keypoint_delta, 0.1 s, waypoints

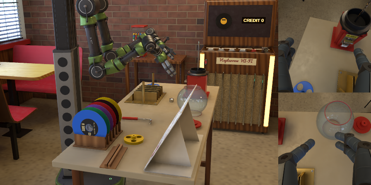R 199 455 1947, 59 78 -19, -21 -8 -97, 43, tips 0 -30 146, 12 30 147, -12 30 147. L 237 437 2394, 73 67 -12, -16 0 -99, 126, tips 0 74 145, 12 -72 147, -12 -72 147. Base. Camera 690, 0 28 96, 100 2 0

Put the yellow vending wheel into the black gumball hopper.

R473498429483507448465501476t500507499i500494499m500494499 L501501500t500500500i500500500m500500500 B500501500
